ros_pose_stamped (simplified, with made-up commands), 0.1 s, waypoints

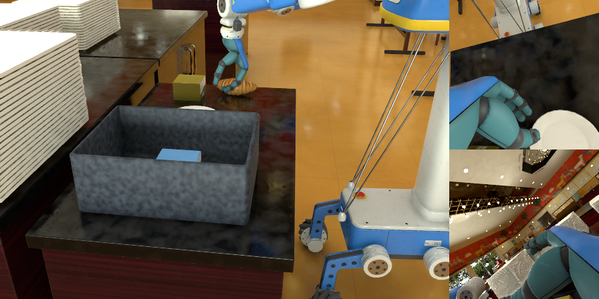R 522 -228 295, 9 99 5, 96 -10 26, 96, tips 15 -12 123, 21 106 124, 4 106 125. L 606 106 98, 55 32 -77, 66 38 64, 25, tips 15 -27 124, 21 -67 125, 4 -67 125. Camera 527 1352 518, 5 -89 -45, -100 -6 0
right_pose: {position: {x: 0.5222, y: -0.2281, z: 0.2949}, orientation: {x: -0.443, y: -0.529, z: -0.594, w: 0.413}}
right_gripper: {position: 0.0960}
right_thumb: {thumb_x: 0.0150, thumb_y: -0.0120, thumb_z: 0.1231}
right_index: {index_x: 0.0212, index_y: 0.1056, index_z: 0.1243}
right_middle: {middle_x: 0.0040, middle_y: 0.1063, middle_z: 0.1253}
left_pose: {position: {x: 0.6056, y: 0.1057, z: 0.0984}, orientation: {x: 0.469, y: 0.815, z: 0.296, w: 0.169}}
left_gripper: {position: 0.0245}
left_thumb: {thumb_x: 0.0152, thumb_y: -0.0271, thumb_z: 0.1243}
left_index: {index_x: 0.0211, index_y: -0.0666, index_z: 0.1255}
left_middle: {middle_x: 0.0042, middle_y: -0.0667, middle_z: 0.1255}

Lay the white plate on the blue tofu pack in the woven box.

right_pose: {position: {x: 0.5219, y: -0.2280, z: 0.2953}, orientation: {x: -0.443, y: -0.530, z: -0.594, w: 0.412}}
left_pose: {position: {x: 0.6058, y: 0.1053, z: 0.0880}, orientation: {x: 0.467, y: 0.815, z: 0.297, w: 0.170}}
left_gripper: {position: 0.0248}
left_thumb: {thumb_x: 0.0152, thumb_y: -0.0275, thumb_z: 0.1236}
left_index: {index_x: 0.0210, index_y: -0.0674, index_z: 0.1252}
left_middle: {middle_x: 0.0042, middle_y: -0.0669, middle_z: 0.1255}
